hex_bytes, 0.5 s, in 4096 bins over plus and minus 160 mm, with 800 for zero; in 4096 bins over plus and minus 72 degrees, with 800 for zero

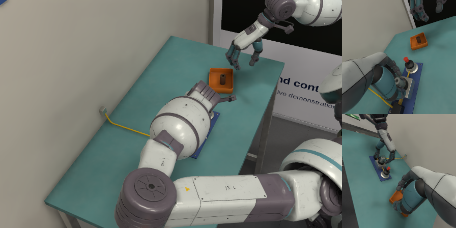R 228 968 1150, 0 100 0, -98 0 -19, 36, tips 21 30 153, 30 86 154, 5 86 154. L 38 1050 946, 1 100 0, 31 -1 -95, 47, tips 21 -24 153, 30 -91 155, 6 -92 155. Camera 1133, -4 73 68, 100 5 0

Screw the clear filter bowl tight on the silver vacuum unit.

7FF7FF800800800800B318008008008008008008008008007FA7E77FD8018042929B2800800800800800800800800800
